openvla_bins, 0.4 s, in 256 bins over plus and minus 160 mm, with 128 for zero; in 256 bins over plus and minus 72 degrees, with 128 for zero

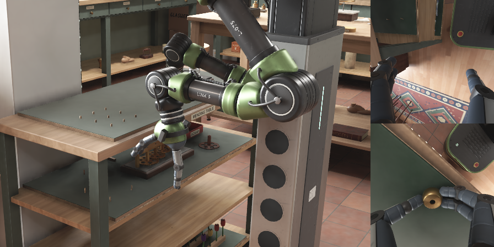R -42 -53 1928, -3 95 31, 18 31 -93, 26, tips 0 -23 128, 12 20 130, -12 20 130. L -75 115 1482, -34 80 50, 73 56 -39, 126, tips 0 75 145, 12 -74 147, -12 -74 147. Base. Camera 565, 3 -95 -31

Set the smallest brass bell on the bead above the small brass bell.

128 87 152 128 128 128 22 128 128 128 128 127 127 128 128 128 128 128 128 128 128 128 255 128 128 128 128 128 128 128 128 128 128 128 128
